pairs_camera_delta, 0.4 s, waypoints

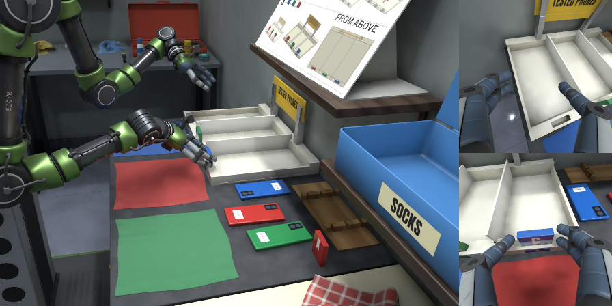R -68 4 1194, 77 45 46, 24 46 -86, 67, tips 0 -43 145, 12 42 147, -12 41 147. L -80 -258 1494, 74 64 19, -13 43 -89, 75, tips 0 47 146, 12 -46 147, -12 -46 147. Base. Camera 625, 3 -88 -47

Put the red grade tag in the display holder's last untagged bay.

R: position x=-2 y=-28 z=-19 grip=+6 thumb thumb_x=+0 thumb_y=-3 thumb_z=+1 index index_x=+0 index_y=+3 index_z=+0 middle middle_x=+0 middle_y=+3 middle_z=+0 | L: position x=+0 y=+0 z=+0 grip=+1 thumb thumb_x=+0 thumb_y=+0 thumb_z=+0 index index_x=+0 index_y=-1 index_z=+0 middle middle_x=+0 middle_y=-1 middle_z=+0
